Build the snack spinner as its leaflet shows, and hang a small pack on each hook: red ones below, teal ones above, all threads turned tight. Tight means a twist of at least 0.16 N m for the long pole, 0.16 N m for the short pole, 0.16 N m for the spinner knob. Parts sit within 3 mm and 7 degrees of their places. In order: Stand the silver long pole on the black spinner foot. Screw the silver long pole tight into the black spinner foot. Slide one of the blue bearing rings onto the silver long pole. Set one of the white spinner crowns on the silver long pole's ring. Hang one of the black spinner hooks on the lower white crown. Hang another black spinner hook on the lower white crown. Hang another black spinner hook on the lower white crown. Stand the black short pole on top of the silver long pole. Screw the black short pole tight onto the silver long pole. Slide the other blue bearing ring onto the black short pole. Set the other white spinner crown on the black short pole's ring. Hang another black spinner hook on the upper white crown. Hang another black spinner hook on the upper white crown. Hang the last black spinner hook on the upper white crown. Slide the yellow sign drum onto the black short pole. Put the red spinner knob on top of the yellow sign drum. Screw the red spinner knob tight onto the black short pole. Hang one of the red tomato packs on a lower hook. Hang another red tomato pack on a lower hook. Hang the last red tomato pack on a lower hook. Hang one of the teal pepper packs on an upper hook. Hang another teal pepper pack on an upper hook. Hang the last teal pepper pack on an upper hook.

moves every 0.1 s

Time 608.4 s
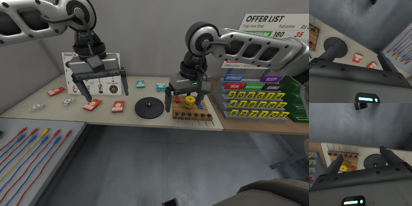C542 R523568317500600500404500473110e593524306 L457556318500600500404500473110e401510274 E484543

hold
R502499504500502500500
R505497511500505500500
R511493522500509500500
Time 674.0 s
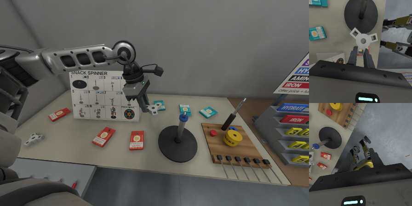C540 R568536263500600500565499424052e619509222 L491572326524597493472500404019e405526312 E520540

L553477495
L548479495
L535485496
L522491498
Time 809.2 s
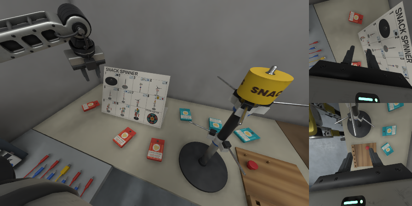C540 R587544283477597505521500598050e620508214 L428553356473591532577500564036e387518295 E520540

R527548494499487497500e506519490
R521550496500486498500e504515493
R516553497500485498500
R511557498500485498500
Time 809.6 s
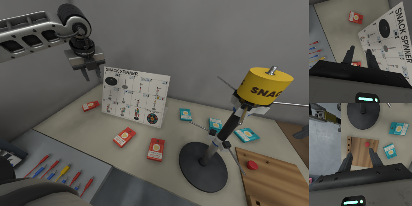C540 R596568281479598500499500600050e622516211 L428553356473591532577500564036e387518295 E520540

R506558501500484498500
R504558503501485498500
R503558506501488496500e501509515
R503557511502492493500e500510522
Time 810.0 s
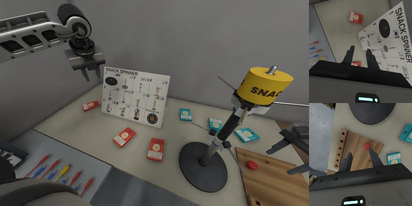C540 R597594283485599496478500597050e623522216 L428553356473591532577500564036e387518295 E520540

R503554517503496490500e498511529
R502544518503500489500e497510528
R501532516503502490500e496507525
R500516510
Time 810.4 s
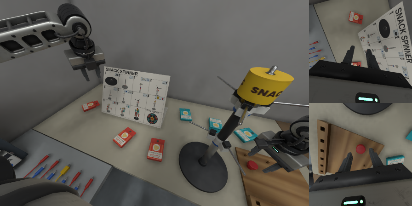C540 R598612289499600499477500597050e622526228 L428553356473591532577500564036e387518295 E520540

R500504503501501498500
R500500501501500499500
hold
R500501500
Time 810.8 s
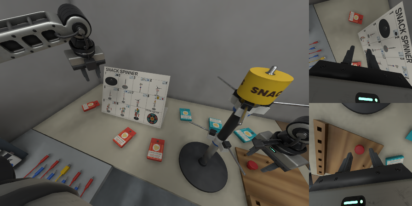C540 R598612290500600500477500597050e622526229 L428553356473591532577500564036e387518295 E520540

R500506499500503500500
R500513498500506500500
R500520498500505500500
R501522499e500514503
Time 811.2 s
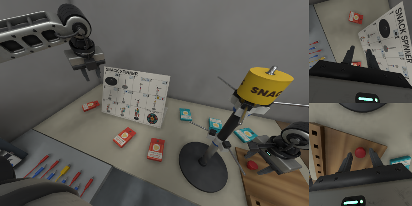C540 R598619289500600500483500599050e621529230 L428553356473591532577500564036e387518295 E520540

R501516500e500513502
R500509500
hold
hold
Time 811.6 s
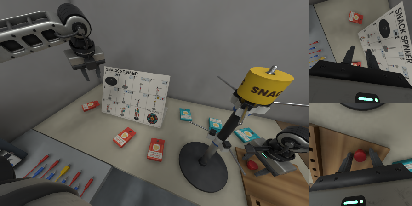C540 R598622289500600500483500599050e621532231 L428553356473591532577500564036e387518295 E520540

R500500500500500500460
R500500500500500500460
R500500500500500500460
R500500500500500500490
R500500500500500500490
R500500500500500500490
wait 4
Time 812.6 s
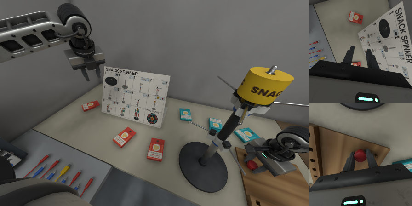C540 R598622289500600500483500599032e621532231 L428553356473591532577500564036e387518295 E520540

R500493500
R499484503500498500500
R498469512500490500500
R496455522500482500500
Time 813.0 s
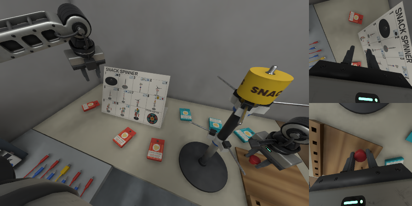C540 R598612293500600501473499596032e621529230 L428553356473591532577500564036e387518295 E520540

R494447527499477500500
R494445529499475500500
R492445527500476500500e491478518
R489445524500478500500e490478517
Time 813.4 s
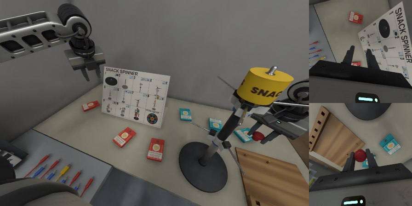C540 R594588305500600500440500580032e618521237 L428553356473591532577500564036e387519295 E520540

R486445520500479500500e489479516
R484446517500481500500e488479515
R480445512500484500500e487477513
R476445507500486500500e486476512
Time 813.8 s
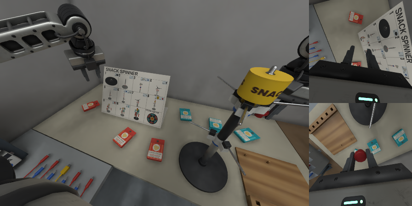C540 R586563312500600500420500560032e613511244 L428553356473591532577500564036e387518295 E520540

R473446503500488500500e485476510
R471446500500490500500
R469446498500491500500
R468446497500490500500
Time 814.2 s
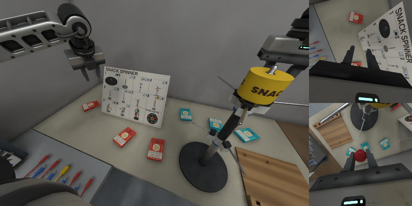C540 R573538312500600501412500547032e606500248 L428553356473591532577500564036e387518295 E520540

R468447494499489500500
R467450491499487500500e476470503
R465455484500482500500e476466494
R464461477500478500500e479469489
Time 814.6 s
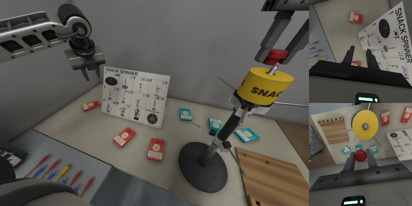C540 R558517306500600500403500524032e596487249 L428553356473591532577500564036e387518295 E520540

R469470476500478500500e485479491
R476480479500481500500
R487490488500489501500
hold
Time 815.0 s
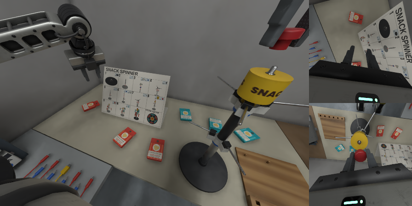C540 R549509299500600501400500501032e591481246 L428553356473591532577500564036e387518295 E520540

R500500500
hold
R500501499
R500503497
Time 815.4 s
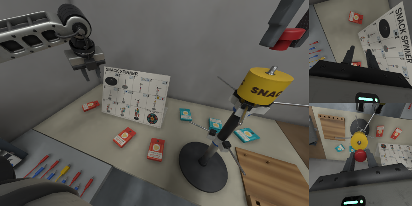C540 R549510298500600500400500501032e592481246 L428553356473591532577500564036e387518295 E520540

R500505494
R500507490
R500509489499500499500
R500510492
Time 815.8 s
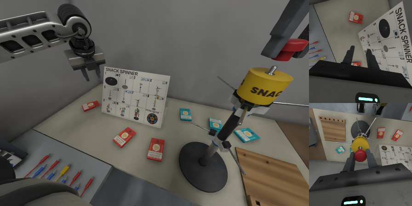C540 R549513294500600500400500501032e594482244 L428553356473591532577500564036e387518295 E520540

R500510497500500500500
R500508500
R500507500
R500505500
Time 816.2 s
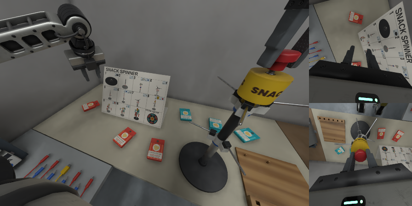C540 R549517294500600500400500501032e596484244 L428553356473591532577500564036e387518295 E520540

R501504500
hold
hold
hold
R501502500499524499500e496492494
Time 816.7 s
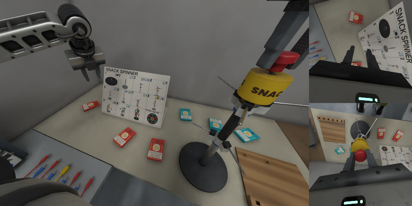C540 R549517294500600500400500501032e596484244 L428553356473591532577500564036e387518295 E520540

R501502500499548499500
R501502500500555499500e492487489
R501502501500556500500
R501502500500557500500e490487488
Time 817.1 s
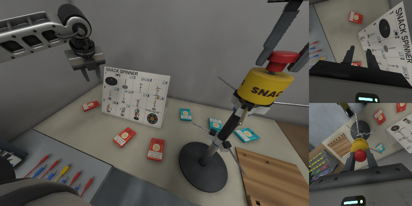C540 R549517294500600500430500571032e593479239 L428553356473591532577500564036e387518295 E520540

R502502500500557499500
R501502500500556499500e488486489
R501502500500556500500
R501502500500557500500e493492494
